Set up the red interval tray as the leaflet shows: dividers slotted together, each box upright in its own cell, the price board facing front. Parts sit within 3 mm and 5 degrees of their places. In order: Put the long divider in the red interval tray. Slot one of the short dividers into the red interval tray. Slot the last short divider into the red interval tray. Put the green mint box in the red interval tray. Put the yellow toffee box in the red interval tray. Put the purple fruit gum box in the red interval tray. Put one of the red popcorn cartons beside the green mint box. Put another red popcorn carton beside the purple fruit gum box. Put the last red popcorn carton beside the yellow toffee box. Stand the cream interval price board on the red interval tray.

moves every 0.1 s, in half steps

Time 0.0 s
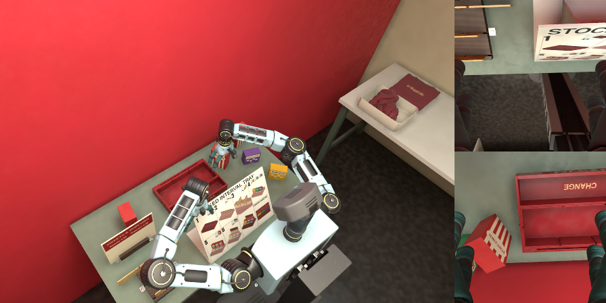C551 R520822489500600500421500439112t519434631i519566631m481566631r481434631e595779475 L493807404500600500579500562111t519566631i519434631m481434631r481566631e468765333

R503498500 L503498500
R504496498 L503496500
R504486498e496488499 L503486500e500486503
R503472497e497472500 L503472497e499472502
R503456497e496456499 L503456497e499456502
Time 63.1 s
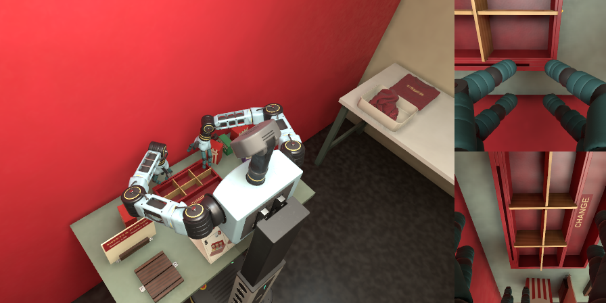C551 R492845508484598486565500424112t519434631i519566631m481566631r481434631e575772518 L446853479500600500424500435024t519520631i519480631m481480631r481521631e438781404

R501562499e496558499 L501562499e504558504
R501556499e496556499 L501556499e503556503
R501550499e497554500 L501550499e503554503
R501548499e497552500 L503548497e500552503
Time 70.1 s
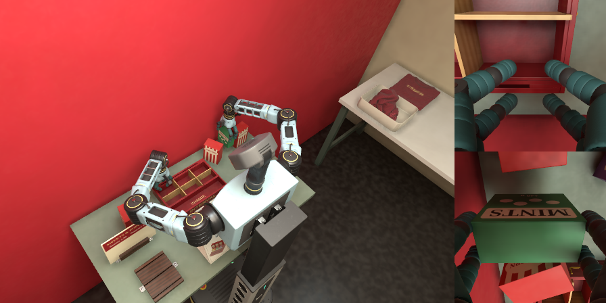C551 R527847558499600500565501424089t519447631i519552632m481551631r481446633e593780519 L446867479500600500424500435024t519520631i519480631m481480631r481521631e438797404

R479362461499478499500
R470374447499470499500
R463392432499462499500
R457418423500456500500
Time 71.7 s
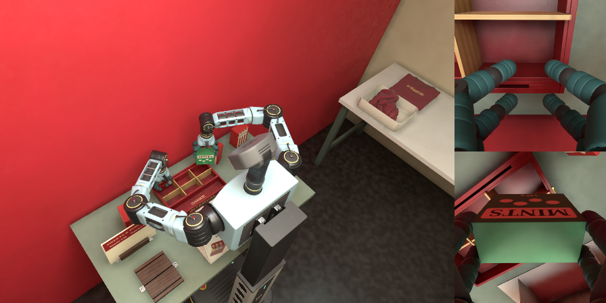C551 R498836508501600500599499517089t519447631i519552632m481551631r481446633e575775519 L446867479500600500424500435024t519520631i519480631m481480631r481521631e438797404

R452544417499452501500
R454544418500452500500
R454544418499452501500
R455544419500452503500
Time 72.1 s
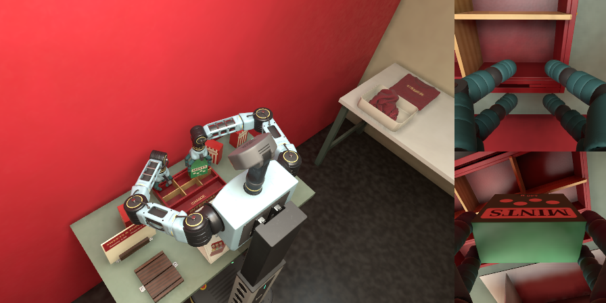C551 R490844495501600500590499544089t519447631i519552632m481551631r481446633e564779516 L446867479500600500424500435024t519520631i519480631m481480631r481521631e438797404

R458542422500454503500
R464538430500460503500
R471528446500468500500
R482518464500478500500
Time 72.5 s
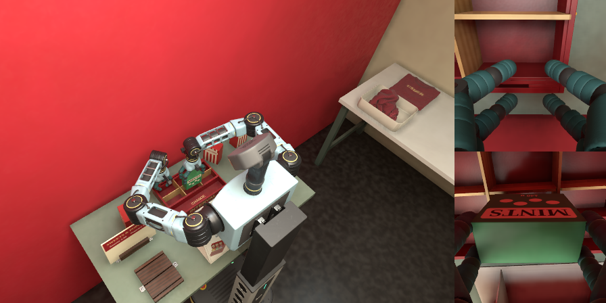C551 R484850484501600500578499563089t519447631i519552632m481551631r481446633e555782512 L446867479500600500424500435024t519520631i519480631m481480631r481521631e438797404

R491508480
hold
hold
hold
hold
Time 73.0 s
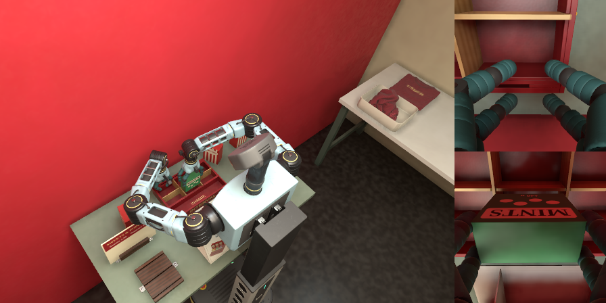C551 R483851482500600500576500565089t519447631i519552632m481551631r481446633e552783511 L446867479500600500424500435024t519520631i519480631m481480631r481521631e438797404

hold
R504498498
R506498500
hold
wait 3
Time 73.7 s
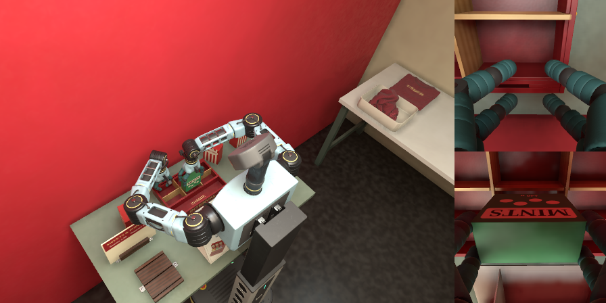C551 R483851483500600500576500565089t519447631i519552632m481551631r481446633e553783511 L446867479500600500424500435024t519520631i519480631m481480631r481521631e438797404

R503508500
R503520500
R503538500
R504552498499502501500
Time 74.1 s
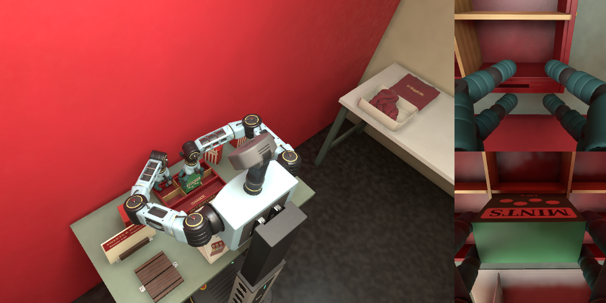C551 R483855483501600500576500565089t519447631i519552632m481551631r481446633e553784511 L446867479500600500424500435024t519520631i519480631m481480631r481521631e438797404

R504560498
R503560500
R501550499500500500500
R501536499
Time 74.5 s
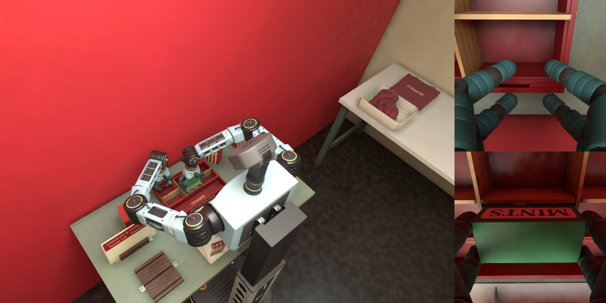C551 R483865483501600499576500565089t519447631i519552632m481551631r481446633e552789509 L446867479500600500424500435024t519520631i519480631m481480631r481521631e438797404

R503522497
hold
hold
Rr500507501
hold
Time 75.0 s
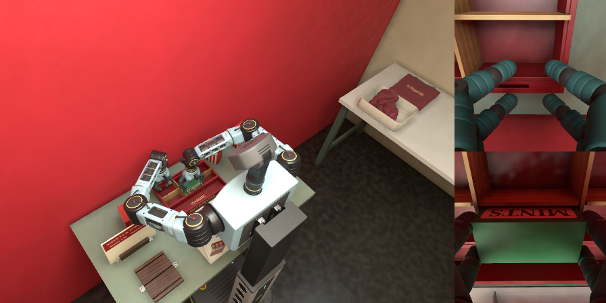C551 R483867483501600500576500565089t519447631i519551632m481551631r481446632e552790509 L446867479500600500424500435024t519520631i519480631m481480631r481521631e438797404

hold
Rt500505501i500495501m500494501r500504501 L487488490t500501500i500499500
Rt500501500i500501500m500501500r500501500 L470476483
Rt500498500i500502500m500502500r500498500 L445458471
Rt500496500i500504500m500504500r500496500 L425444460
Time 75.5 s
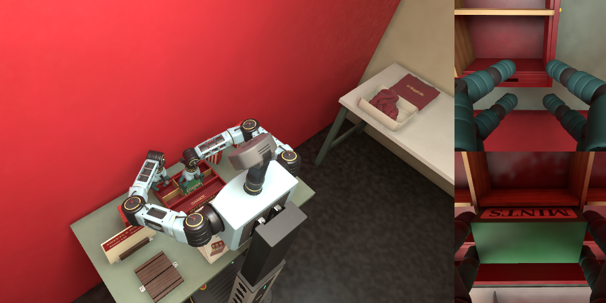C551 R483867483500600500576500565092t519445631i519553631m481553631r481444632e552791509 L441864476500600500424500436025t519521631i519479631m481480631r481521631e436795401

Rt500489500i500512500m500512500r500492500 L409432453
R503496500t500489500i500512500m500513500r500492500 L404428448
R503478500t500493500m500509500r500494499 L404426448
R506456503 L407432450
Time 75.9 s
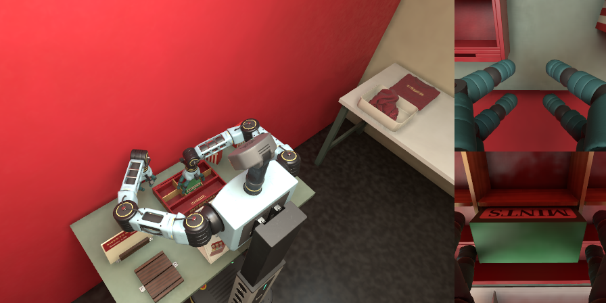C551 R483866483500600500576500565112t519434631i519565632m481565631r481436632e552790509 L425853468500600501424501436026t519521631i519479631m481480631r481521631e431790392

R516434507500498500500r500498499 L424442458
R529424513500494500500 L444456469
R550438528500490500500 L468474481
R572462540500486500500
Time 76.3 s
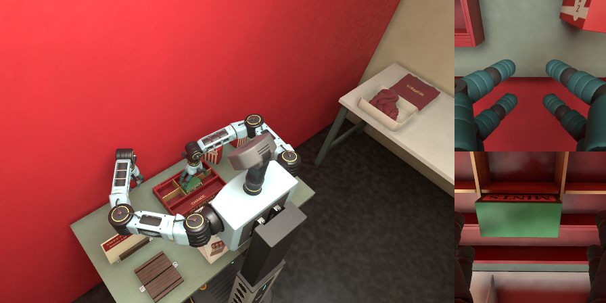C551 R487855485500600500574500567112t519434631i519566631m481566631r481435631e557785513 L414845463500600500424501435026t519521631i519479631m481480631r481521631e429786387

R595482551499484499500
R614494557499480499500 L503496500
R625498560499478499500
R632500558500476497500
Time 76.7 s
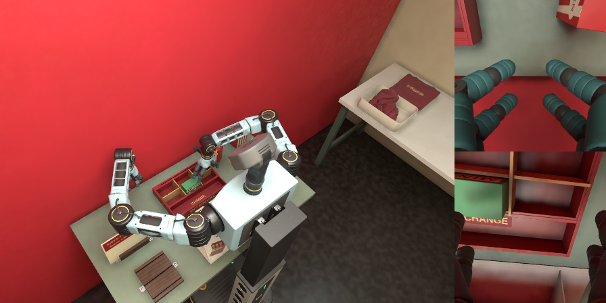C551 R501853493499600500568501573112t519434631i519566631m481566631r481434631e575782519 L414844462500600500424500436026t519521631i519479631m481480631r481521631e429786387

R635500555500476497500e632480506
R635500553500476497500
R636500548500476497500
R640500544500476497500
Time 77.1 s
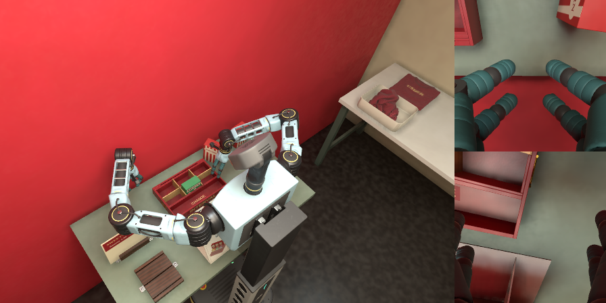C551 R523853502500600500557500582112t519434631i519566631m481566631r481434631e599779519 L414844462500600500424500435026t519521631i519479631m481480631r481521631e429786387

R640500541500476500500
R641500537500476500500
R642500533500476497500
R644500528500476497500
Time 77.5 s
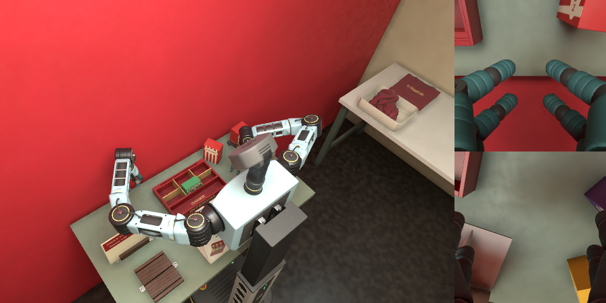C551 R549853510499600500544501590112t519434631i519566631m481566631r481434631e623778509 L414844462500600500424500435026t519521631i519479631m481480631r481521631e429786387

R644500525500476497500
R645500521500476497500
R643500517500476497500e591492380
R645500513500476497500
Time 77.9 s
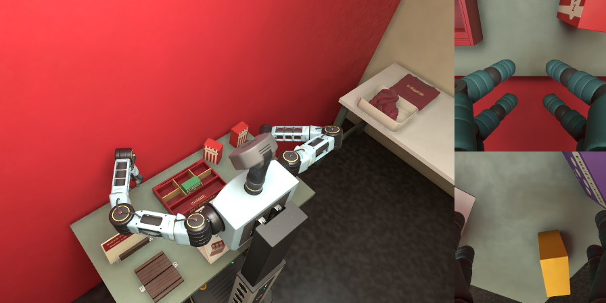C551 R573853515500600500531500595112t519434631i519566631m481566631r481434631e642776491 L414844463500600500424500435026t519521631i519479631m481480631r481521631e429786387

R640500509500478500500
R633500504500478500500
R613500502501482499500
R588500500500486497500
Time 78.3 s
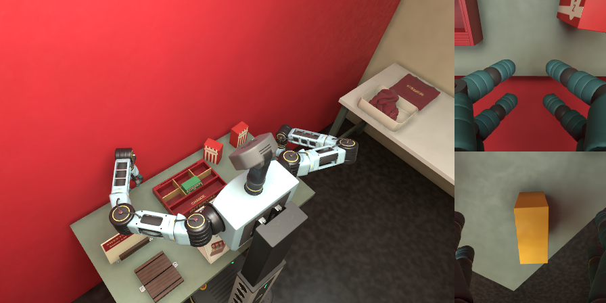C551 R595853516499600500519500598112t519434631i519566631m481566631r481434631e652773471 L414844462500600500424500435026t519521631i519479631m481480631r481521631e429786387

R554500498
hold
hold
hold
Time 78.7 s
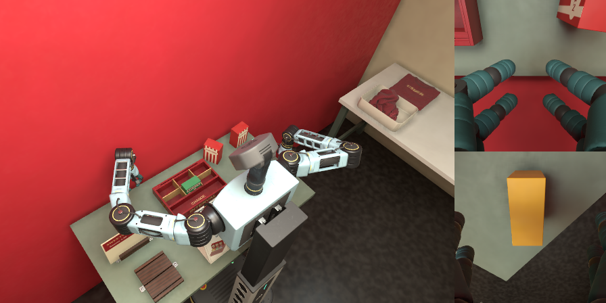C551 R601853516500600499515501599112t519434631i519566631m481566631r481434631e653772466 L414844463500600500424500435026t519521631i519479631m481480631r481521631e430786388

hold
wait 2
L500500497
L497500497
hold
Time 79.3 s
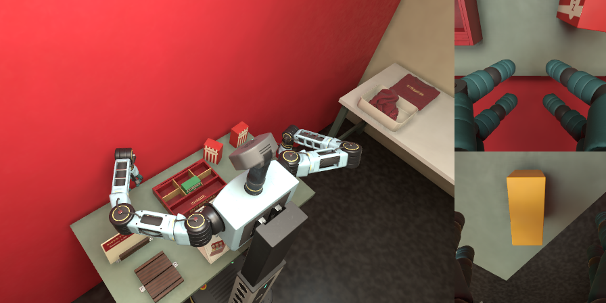C551 R601853516500600499515501599112t519434631i519566631m481566631r481434631e653772466 L414844462500600500424500435026t519521631i519479631m481480631r481521631e430786388

hold
hold
R500502497t500506500i500494500m500494500r500506500
R500506497t500512500i500488500m500488500r500512500e500508503
R498512496t500511500
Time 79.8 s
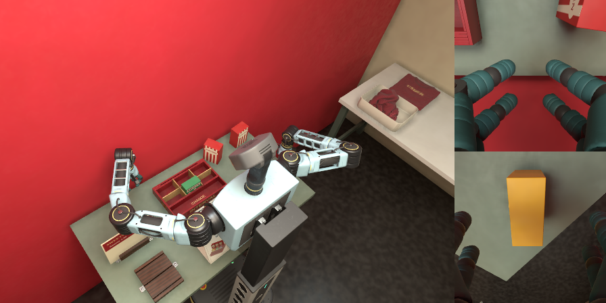C551 R601854516500600499515500599100t519442632i519558632m481558632r481442632e653772467 L413844462500600500424500435026t519521631i519479631m481480631r481521631e430786388

R500516494t500511499i500490499m500490499r500511499
R501520496t500511499i500490499m500490499r500511499
R501524496t500511500i500489500m500489500r500511500
R500528494t500513500i500489500m500488500r500512500
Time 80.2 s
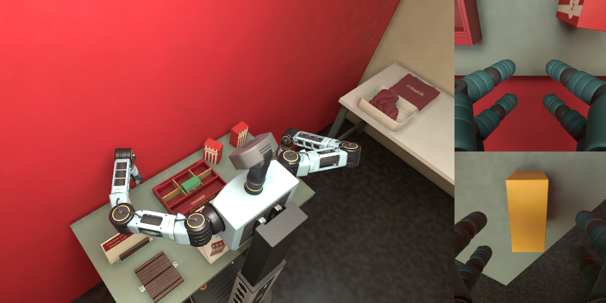C551 R601857516500600499516501599078t519454631i519548631m481548631r481453631e653773468 L413844462500600500424500435026t519521631i519479631m481480631r481521631e430786388

R500532494t500511500i500488500m500488500r500513500
R500532494t500505500i500490500m500490500r500505500
R500532494501500501500t500504500i500496500m500495500r500505500
R500530494t500501500m500499500r500501500
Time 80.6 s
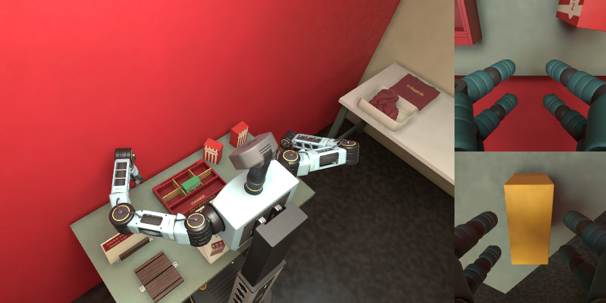C551 R601863515500600499516501599057t519463631i519537631m481536631r481462631e652773470 L413844462500600500424500435026t519521631i519479631m481480631r481521631e430786388

R500528494t500507499i500492499m500492499r500510499
R500522494t500501500i500497500m500498500r500502500e499510507
R500518497t500506500i500490499m500490499r500510499e497508509
R500514497t500498500i500501500m500502500r500498500
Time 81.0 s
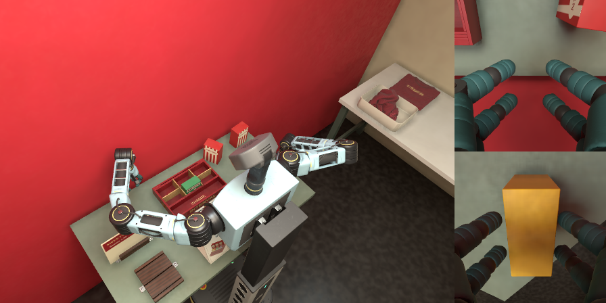C551 R601867515500600500515500599046t519469631i519531631m481531631r481470631e652774472 L413844462500600500424500435026t519521631i519479631m481480631r481521631e430786388

R501510499t500498500
R501508499
hold
R500500497
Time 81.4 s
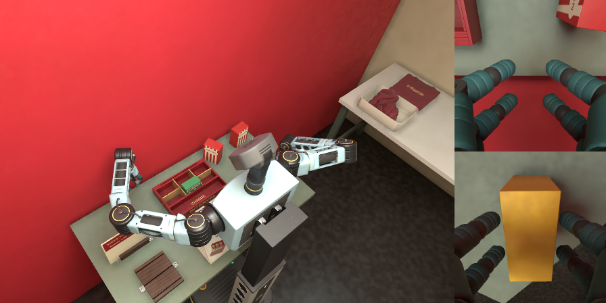C551 R601869515500600500516500599052t519466631i519534631m481534631r481466631e651774473 L413844462500600500424500435026t519521631i519479631m481480631r481521631e430786388

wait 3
Rt500505500i500495500m500495500r500505500
hold
Ri500495500
Rt500505500i500495500m500495500r500505500
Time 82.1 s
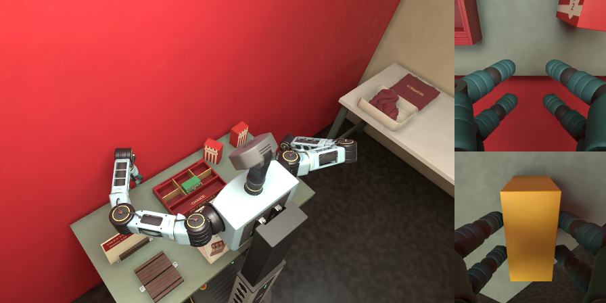C551 R601869515500600500515500599043t519470631i519530631m481530631r481470631e651774473 L413844462500600500424500435026t519521631i519479631m481480631r481521631e430786388

Rt500505500i500495500m500495500r500505500
Rt500501500i500501500m500499500
Rt500502499i500495499m500496499
Rt500505499i500489498m500490498r500508498
Rt500507498i500486497m500487497r500511497
hold
R494492497
R484476499500498500500i500489497
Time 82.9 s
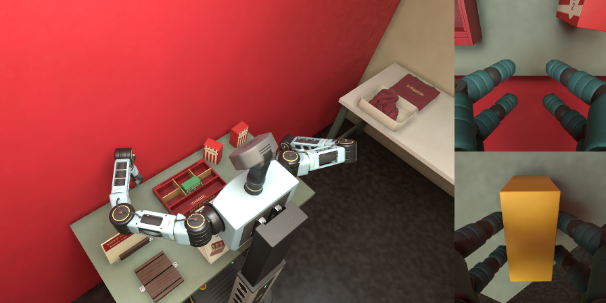C551 R601869515500600500515500599039t519473630i519528631m481528631r481473631e651774473 L413844463500600500424500435026t519521631i519479631m481480631r481521631e430786388

R460462501500494500500
R431450503500488500500
R401444503500484500500
R383440502501482499500
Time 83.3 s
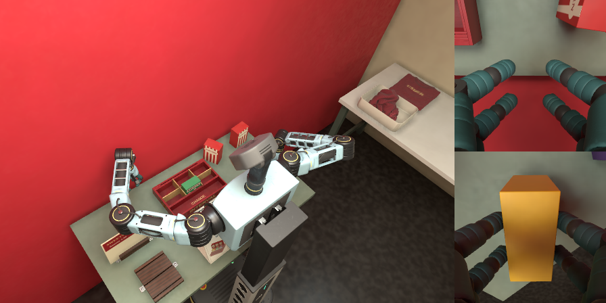C551 R589860516500600500509500600039t519473630i519528631m481528631r481473631e649774478 L414844462500600500424500435026t519521631i519479631m481480631r481521631e430786388

R373442498500480500500
R368444494501478501500
R368444491501478501500
R368446486501478501500
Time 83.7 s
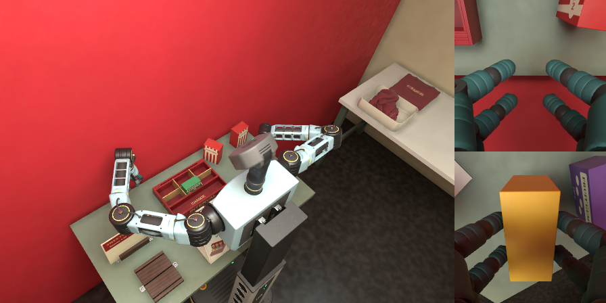C551 R569852516500600500498500600039t519473630i519528631m481528631r481473631e640776494 L413844463500600500424500435026t519521631i519479631m481480631r481521631e429786388

R368446480500478500500
R368448477500478500500e390492591 Le500500503
R368448471499478501500e381486583
R370448469500478503500e375480569
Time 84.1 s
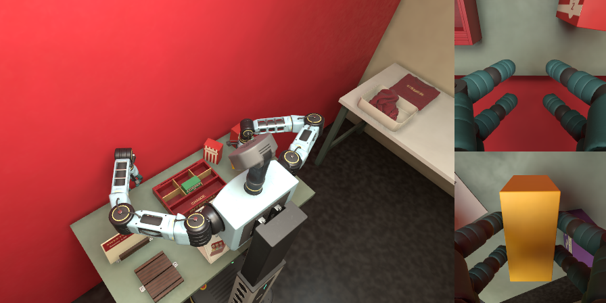C551 R544843512501600500484500599039t519473630i519528631m481528631r481473631e622776510 L413844463500600500424500435026t519521631i519479631m481480631r481521631e429786387

R372448461500478503500
R373450457501476501500
R373452451501476501500
R373454449500476503500
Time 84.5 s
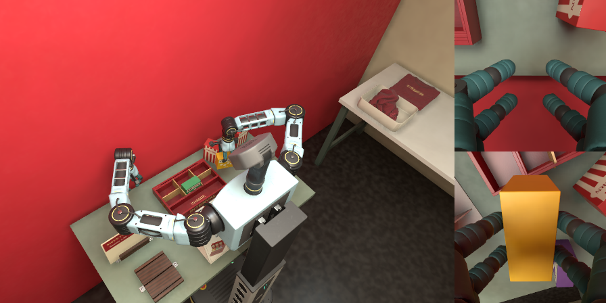C551 R522835505501600501470500596039t519473630i519528631m481528631r481473631e600772519 L413844462500600500424500435026t519521631i519479631m481480631r481521631e429786387

R375456443500478503500
R376458439499478501500e364480498
R379464433499476501500e362480486
R380470429500476503500e365484474
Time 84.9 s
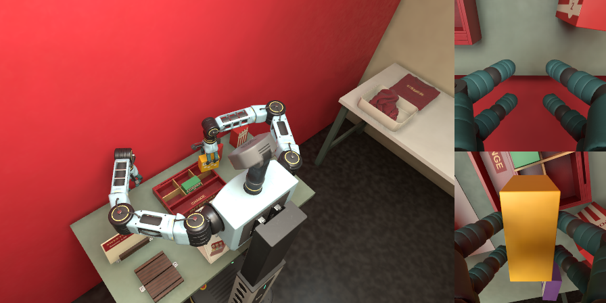C551 R501828495501600500458500591039t519473630i519528631m481528631r481473631e576769519 L413844462500600500424500435026t519521631i519479631m481480631r481521631e429785387

R383478423500476503500e367490463
R383486420500476503500e371498453
R387498416500476503500e374500442
R390514413500478503500
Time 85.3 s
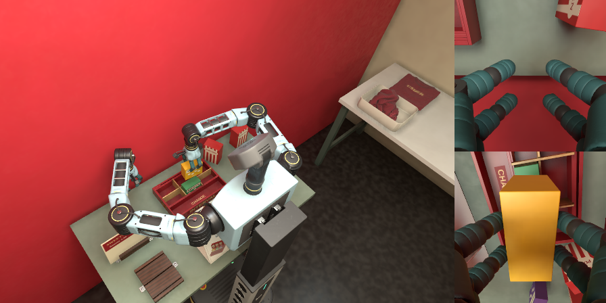C551 R481826482501600500446501584039t519473630i519528631m481528631r481473631e554768512 L413844462500600500424500435026t519521631i519479631m481480631r481521631e429786387

R400534414500480503500
R410558418502480504500
R427580431502484504500
R449596449502488504500
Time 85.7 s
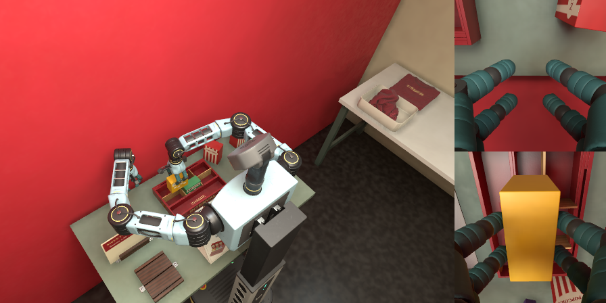C551 R466837468501600501437500578039t519473630i519528631m481528631r481473631e537772500 L413844462500600500424500435026t519521631i519479631m481480631r481521631e429786387

R469596468499492504500
R485586483
R494562495
R500536500
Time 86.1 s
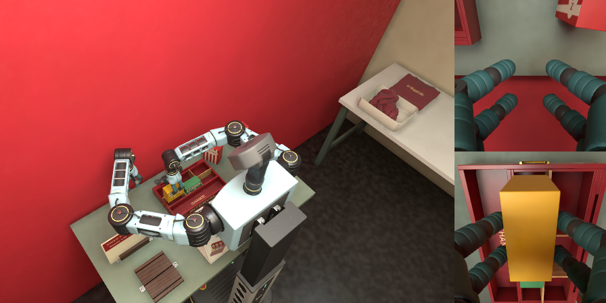C551 R463850465500600500435500576039t519473630i519528631m481528631r481473631e532780494 L413844462500600500424500435026t519521631i519479631m481480631r481521631e429786387

hold
R504504501
hold
hold
hold
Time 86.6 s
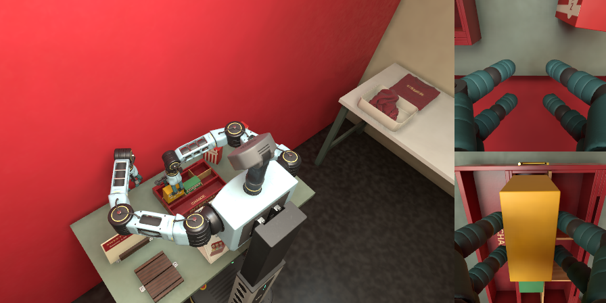C551 R463851465500600500435500576039t519473630i519528631m481528631r481473631e532781494 L413844462500600500424500435026t519521631i519479631m481480631r481521631e429786387

hold
R504498501
R506498503
hold
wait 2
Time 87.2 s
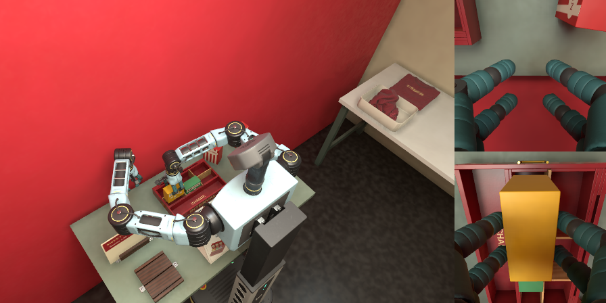C551 R463851465500600500435500576039t519473630i519528631m481528631r481473631e533781494 L413844462500600500424500435026t519521631i519479631m481480631r481521631e429786387

hold
R506508500
R506520500
R506538500
R504550498
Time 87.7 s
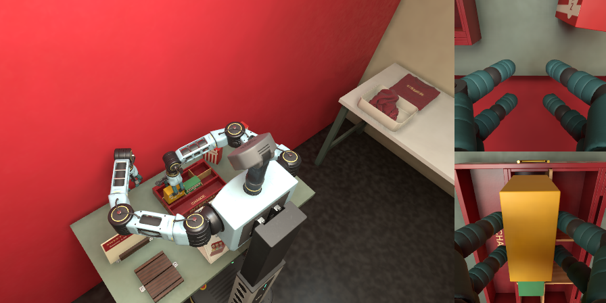C551 R463854466500600500435500576039t519473630i519528631m481528631r481473631e533782494 L413844462500600500424500435026t519521631i519479631m481480631r481521631e429786387

R504558498
R504558498
R504550498
R504536498
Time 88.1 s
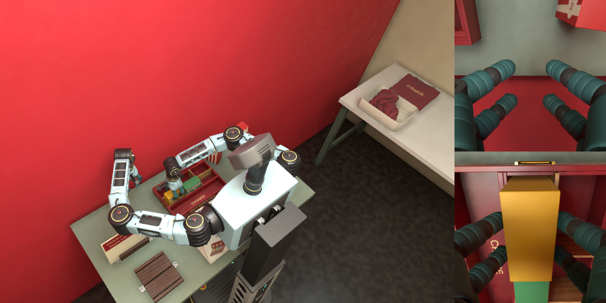C551 R463864465500600500435500576039t519473630i519528631m481528631r481473631e532787492 L413844462500600500424500435026t519521631i519479631m481480631r481521631e429786387

R504520498
R503508500
hold
hold
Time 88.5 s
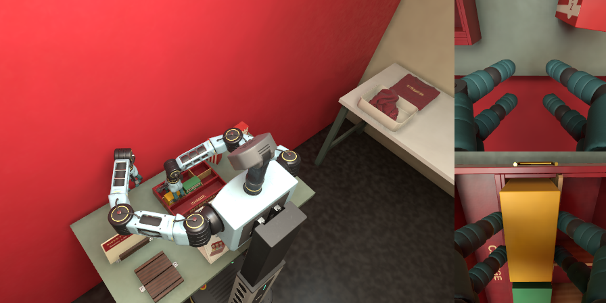C551 R463867465500600500435500576039t519473630i519528631m481528631r481473631e532789491 L413844462500600500424500435026t519521631i519479631m481480631r481521631e429786387

hold
Rt500503500i500494499m500494499r500506499
Rt500500501i500501500m500501500r500500501
Rt500498500i500502500m500502500r500498500
Rt500496500i500504500m500504500r500496500
Rt500489500i500511500m500510500r500489500
Rt500486500i500514500m500514500r500486500
